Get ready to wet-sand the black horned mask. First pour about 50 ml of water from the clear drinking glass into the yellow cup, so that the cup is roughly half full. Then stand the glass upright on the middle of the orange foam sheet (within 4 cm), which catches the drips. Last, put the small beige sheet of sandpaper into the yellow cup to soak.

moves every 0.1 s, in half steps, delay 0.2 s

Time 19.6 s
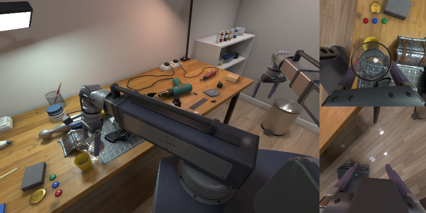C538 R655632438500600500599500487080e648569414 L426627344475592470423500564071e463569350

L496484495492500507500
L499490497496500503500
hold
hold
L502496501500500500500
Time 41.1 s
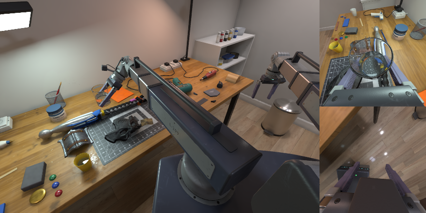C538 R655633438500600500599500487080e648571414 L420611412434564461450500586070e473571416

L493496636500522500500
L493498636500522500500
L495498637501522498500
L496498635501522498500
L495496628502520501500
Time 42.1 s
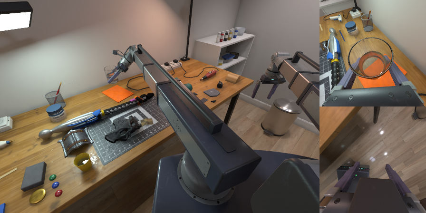C538 R655634438500600500599500487080e648571414 L416611471425564485480500598070e471571458

L502496514
hold
hold
hold
hold
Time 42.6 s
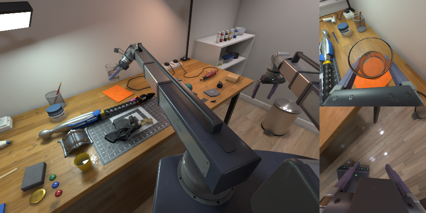C538 R655634438500600500599500487080e648571414 L416611478425564487483500599070e471571462

hold
L500496496
hold
hold
hold
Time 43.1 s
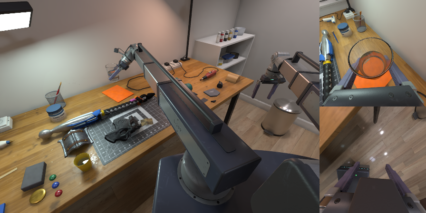C538 R655634438500600500599500487080e648571414 L416611477425564487483500599070e471571462

hold
R501506498e500508500 L503504499e501508498
R501520498e500522500 L503518499e501522498
R500538500e500538500 L503536499e501538498
R500552500e500548500 L501550498e496548498
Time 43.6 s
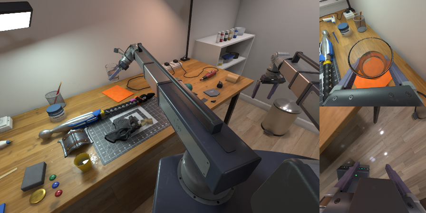C538 R655634438500600500599500487080e648572414 L416612477425564487483500599070e471572462

R500564500e500552500 L501562498e495552497
R501564498e500552500 L501560498e495552497
R501562498e500552500 L501558498e496552498
R501562498e500550500 L503552499e501550498
R501562498e500552500 L501554498e501552498
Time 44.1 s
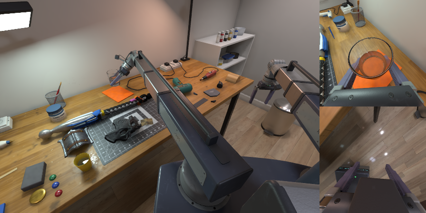C538 R654646438500600500599500487080e648584414 L416625477426566487483500599070e471584461

R501562498e500552500 L503554499e501552498
R501558498e500552500 L501552498e501552498
R501550498e500550500 L501542498e504550500
R501534498e500536500 L501526498e504536500
hold
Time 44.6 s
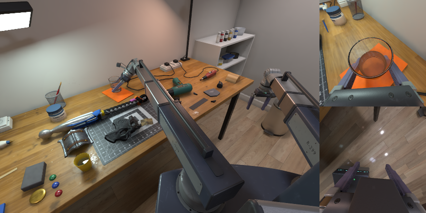C538 R654658438500600500599500487080e648597414 L415637477426566487483500599070e471597461

hold
hold
hold
hold
hold
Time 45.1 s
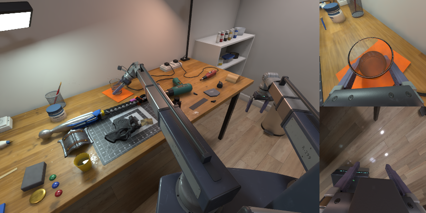C538 R655662438500600500599500487080e648599414 L416639477425564487483500599070e471599462

R500500500 L501500498
R500504500 L501502498
R501498498 L501496498
hold
R501494498
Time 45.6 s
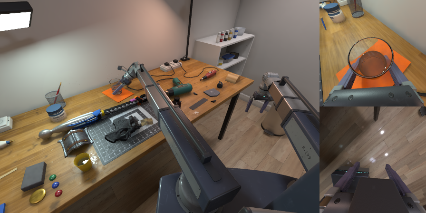C538 R655662438500600500599500487080e648599414 L416640477424564487483500599070e472599462

hold
hold
L500496500500500500510
hold
hold
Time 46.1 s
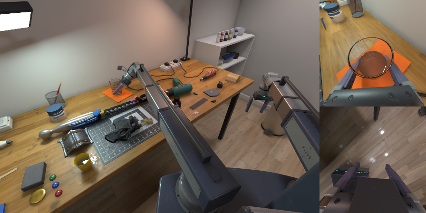C538 R655662438500600500599500487080e648599414 L415639477425564487483500599070e471599461

L503496499
L511498501
L521498502
L540498505
L555496506
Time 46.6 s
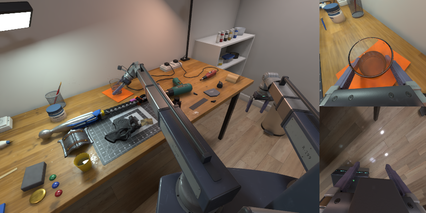C538 R655661438500600500599500487080e648599414 L416639477425564487483500599080e473599462

L567496510
L567498510
L553498507
L536498505
L518498500
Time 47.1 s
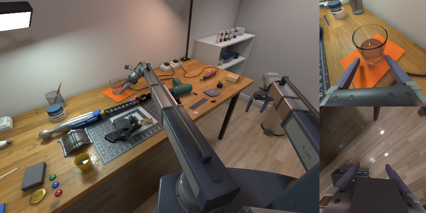C538 R655662438500600500599500487080e648599414 L430639480425564487483500599080e484599464

hold
hold
hold
hold
hold
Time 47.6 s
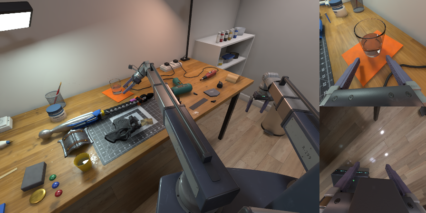C538 R655662438500600500599500487080e648599414 L433639480425564487483500599080e486599464

L500496500
L499496502
hold
hold
hold
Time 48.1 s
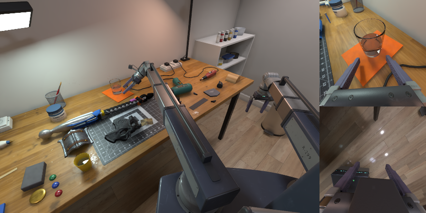C538 R655662438500600500599500487080e648599414 L433639480425564487483500599080e486599464

L501496498
R500492500e500494500 L501490498e501494498
R500480500e500482500 L501480498e501482498
R500464500e500468500 L501464498e501468498
R501452498e500456500 L501450498e501456498
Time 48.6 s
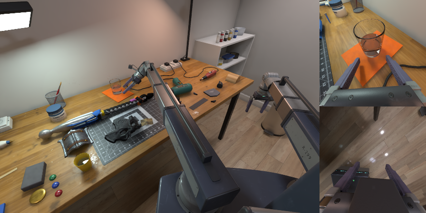C538 R655661438500600500599500487080e648598414 L433639480424564487483500599080e486598464

R501440498e500450500 L500438500e503450499
R501432498e500448500 L500432500e504448500
R501432498e500448500 L500434500e504448500
R500432500e500450500 L501436498e504450497
R500434500e500450500 L501440498502500496500e501450498
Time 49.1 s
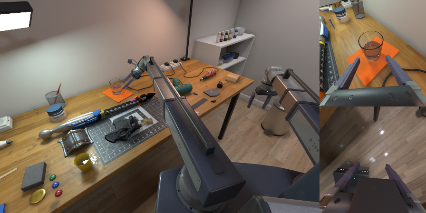C538 R655650438500600500599500487080e648586414 L433627480424563487483500599080e487586464

R500432500e500448500 L501438498e501448498
R501434498e500448500 L498440499e501448498
R501432498e500448500 L498438499e500448500
R501434498e500448500 L501440498e500448500
R501434498e500450500 L501440498e503450499
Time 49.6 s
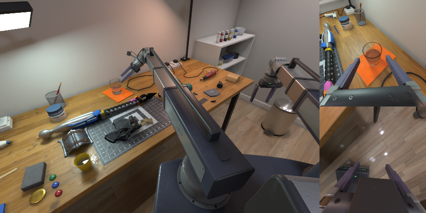C538 R655638438500600500599500487080e648573414 L433614480423563487483500599080e487573464

R500432500e500448500 L501440498e502448501
R498434499e500448500 L500440500e500448500
R498440499e500448500 L500446500e498448499
R501454498e500456500 L501458498e496456500
R501470498e500472500 L499474497e496472498
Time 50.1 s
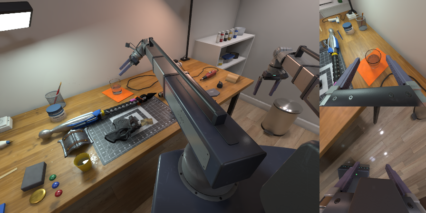C538 R655625438500600500599500487080e648561414 L433602480423563487483500599080e487561464

L501490498
hold
hold
hold
L502498496
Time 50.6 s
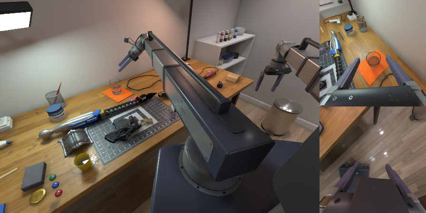C538 R655620438500600500599500487080e648557414 L433598480425564487483500599080e486557464

L505500489501496498500
L511504479500490496497
L519508463501480494500
L527514447503472490494
L538520425505460487500
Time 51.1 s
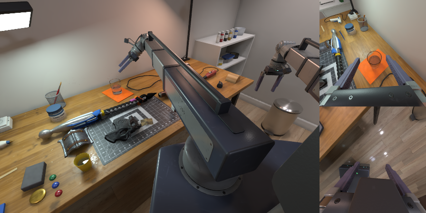C538 R655620438500600500599500487080e648557414 L434599478426566484479500598080e487557463

L547526407506452483490
L556528396509444482500
L559530393512442481496
L559528393512442481500
L559528393514442482496
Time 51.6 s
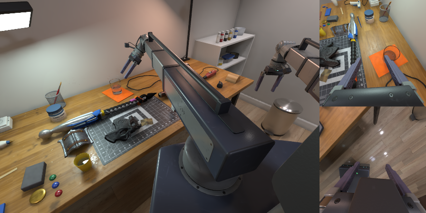C538 R655620438500600500599500487080e648557414 L444604459443575465447499585067e486557455

L561526394514440485500
L562524397516442486496
L561524399518440487500
L560522400519442489496
L559520402520442492500
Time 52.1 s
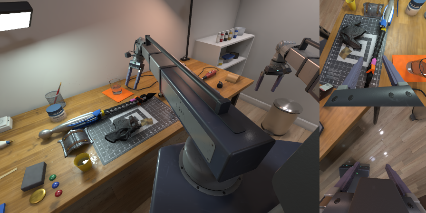C538 R655620438500600500599500487080e648557414 L459611435473585455414500551058e483557436

L559518402519442494497
L557516406521442495500
L553514410520444497500
L544512424518454500500
L536508440513462500497
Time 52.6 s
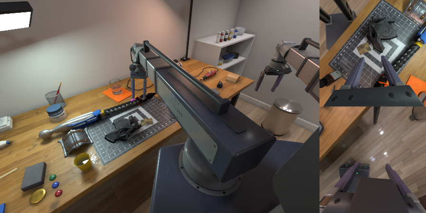C538 R655620438500600500599500487080e648557414 L473616412498593464400500506051e484557409

L525506459509474500500
L516502472504482500500
L507500486
L504500493502496501500
hold
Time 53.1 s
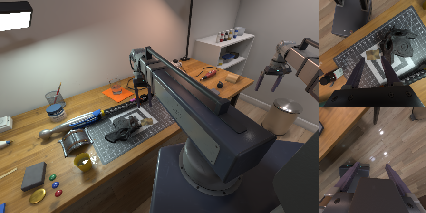C538 R655620438500600500599500487080e648557414 L480618401505596472402500481048e487557395

hold
hold
R500500500
R500508500e500510500 L501508498e500510500
R500522500e500524500 L501522498e500524500
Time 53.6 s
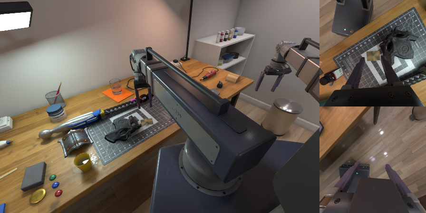C538 R655620438500600500599500488080e648557414 L480618400505596473402500480048e487557394

R500540500e500540500 L500540500e500540500
R500554500e500548500 L500554500e499548497
R501566498e500552500 L500564500e501552494
R501564498e500552500 L501564498e501552494
R501562498e500552500 L500560500e499552497
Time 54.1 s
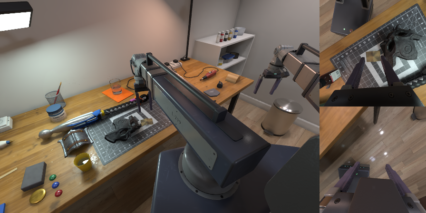C538 R654628438500600500599500487080e648566414 L480625400505596474402500480048e487566394

R500562500e500550500 L500560500e500550500
R500562500e500550500 L500560500e500550500
R500558500e500552500 L500556500e500552500
R500550500e500550500 L500548500e499550506
R500532500e500534500 L500530500e497534505
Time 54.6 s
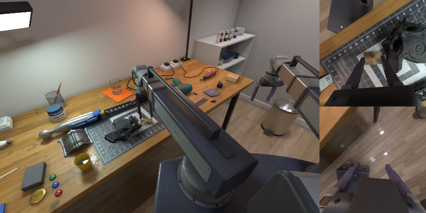C538 R655640438500600500599500487080e648579414 L480638400505596474402500480048e487579394

hold
hold
hold
hold
hold
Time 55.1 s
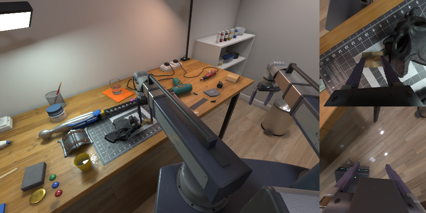C538 R654646438500600500599500487080e648583414 L480643400505596473402500480048e487583394

hold
L502500501502502501500
hold
L502500501504502500500
L500500500
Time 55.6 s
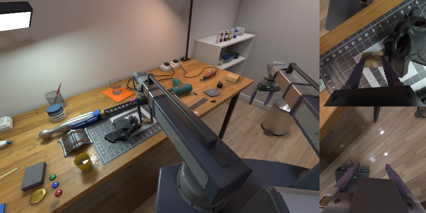C538 R654646438500600500599500487080e648583414 L480643401505596474402500481048e487583394

L500500500504500500500
L500500500
L500500500504500502500
hold
L501500498504500500500
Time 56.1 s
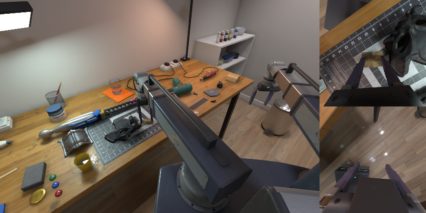C538 R654646438500600500599500487080e648583414 L480644401505597476402500481048e488583393

L500498500500500500500
L500498500500500500500
hold
hold
hold
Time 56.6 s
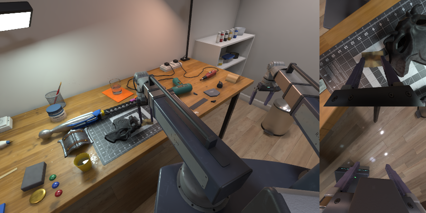C538 R654646438500600500599500487080e648583414 L480644401504597477402500482048e488583392

hold
L500500500503500499490
L500500500503500499490
L500500500502500501490
hold
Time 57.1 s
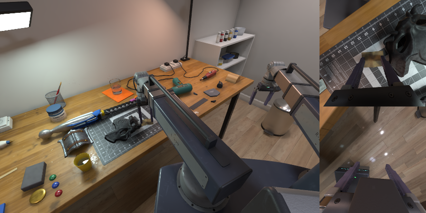C538 R655646438500600500599500487080e648583414 L480644401505597478402500482048e488583392

L500500500500500500490
L500498500500500500490
L500498500498500499490
L500498500498500499490
L500498500500500500490
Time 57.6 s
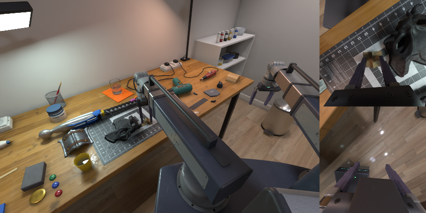C538 R655646438500600500599500487080e648583414 L480644401504597478402500482039e488583392

L500498500500500500490
L500498500500500500490
L500498500500500500490
L500500500500500500490
L500500500500500500490
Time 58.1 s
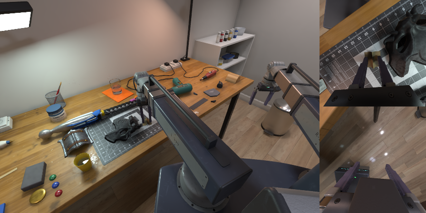C538 R655646438500600500599500487080e648583414 L480644401504597477402500482021e488583392

L500500500500500500492
L500500500500500500495
hold
hold
R500494500 L500496500
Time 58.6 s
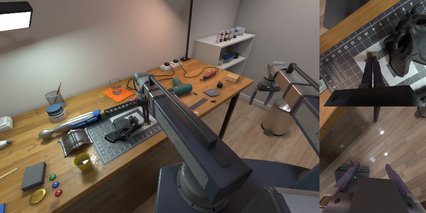C538 R655646438500600500599500487080e648583414 L480644401504597477402500482003e488583392

R500484500e500486500 L500484500e498486499
R500466500e500468500 L500468500e498468499
R500448500e500456500 L500448500e499456502
R500436500e500448500 L500436500e497448505
R500432500e500448500 L500432500e497448505
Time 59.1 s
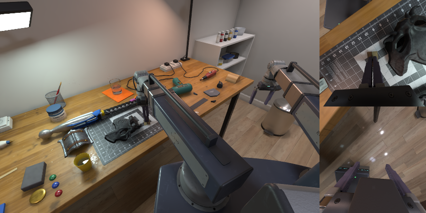C538 R654642438500600500599500487080e648578414 L480641401504597477402500482002e488578392

R501434498e500448500 L501434498e499448502
R501434498e500448500 L501434498e500448500
R501434498e500448500 L501436498e500448500
R500436500e500450500 L500438500e498450499
R500442500e500448500 L500444500e500448496
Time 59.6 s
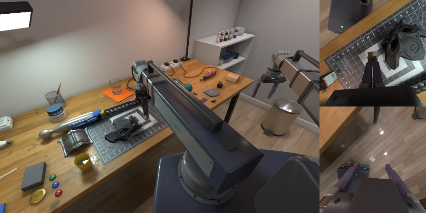C538 R654629438500600500599500488080e648566414 L480628401505597476402500482002e488566393

R500456500e500458500 L500458500e501458494
hold
hold
L500500500
hold
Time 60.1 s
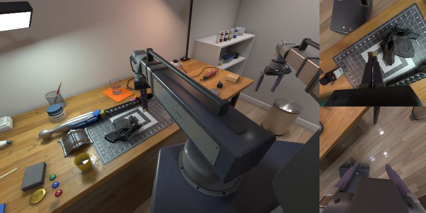C538 R654620438500600500599500487080e648558414 L480619401504597477402500482002e488558392

hold
L493498492
L483498480
L466498462
L450498448
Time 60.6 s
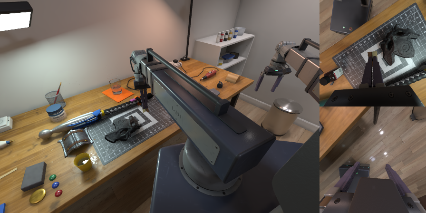C538 R654621438500600500599500487080e648558414 L479619400504597477402500482002e487558391

L430498426
L416498410
L405498400
L403498396500500500500
L401498395
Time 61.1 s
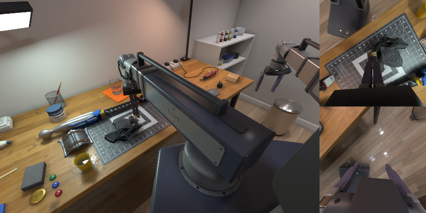C538 R654621438500600500599500487080e648558414 L465619384505597478402500481002e475558376

L398498392
L399496394
L401496395
L400496397
L404496401
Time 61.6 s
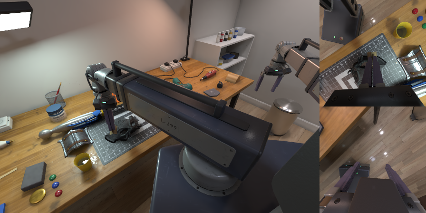C538 R654620438500600500599500487080e648558414 L442619359505597478402501481002e456558356

L416496414
L433496430
L455496452
L473496470
L487496486
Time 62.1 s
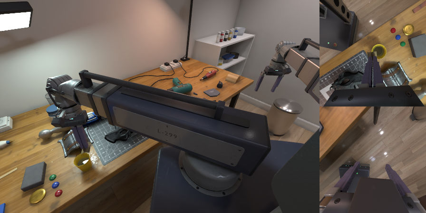C538 R654620438500600500599500487080e648558414 L423619339505597478402501481002e442558342

L494496495
L498496499499500502500
hold
L501498498
hold
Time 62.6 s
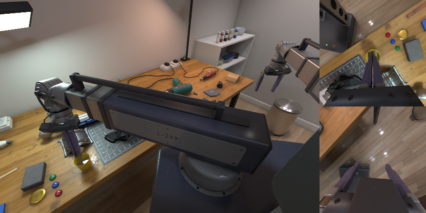C538 R654620438500600500599500488080e648558414 L420619336505597477402500481002e440558340

hold
hold
hold
hold
L502498501
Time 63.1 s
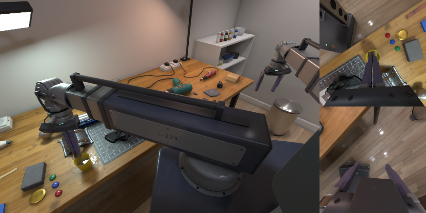C538 R654620438500600500599500487080e648558414 L420619336504597477402500481002e440558340

L501498503
hold
hold
hold
hold
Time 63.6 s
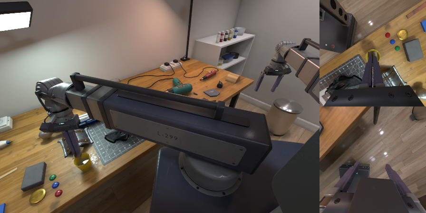C538 R654620438500600500599500487080e648558414 L420619336504597477402500481002e440558340

R500508500e500510500 L503508499e498510499
R500526500e500526500 L503524499e498526499
R500544500e500542500 L500544500e499542497
R502556501e500550500 L500554500e496550498
R502558501e500552500 L500556500e498552499
